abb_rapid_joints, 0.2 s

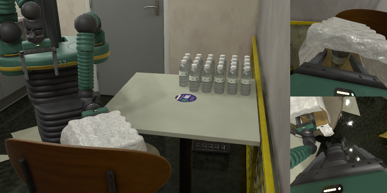R joints -18 6 0 126 0 49 18, 368 -99 1021, 0 0 -100, 0 -100 0, 110. L joints -15 74 5 107 21 -71 -5, 622 88 800, 93 4 -38, 5 -100 0, 86. Torso joints 655. Base. Camera 1740 -166 1448, -86 33 -39, 37 93 -4
T_ROB_R: MoveAbsJ [-18.3,5.7,-0.4,125.7,0.0,48.7,17.9], vmax, fine, tool0;
T_ROB_R: g_MoveTo 110.0;
T_ROB_L: MoveAbsJ [-15.3,73.7,5.4,107.1,21.3,-70.5,-5.1], vmax, fine, tool0;
T_ROB_L: g_MoveTo 86.0;
Set_torso [655.4];
Set_base [0.0,0.0,0.0];

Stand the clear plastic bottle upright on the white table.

T_ROB_L: MoveAbsJ [-15.2,73.8,5.4,107.1,21.1,-70.8,-4.8], vmax, fine, tool0;
T_ROB_L: g_MoveTo 46.0;
Set_base [0.0,0.1,0.0];
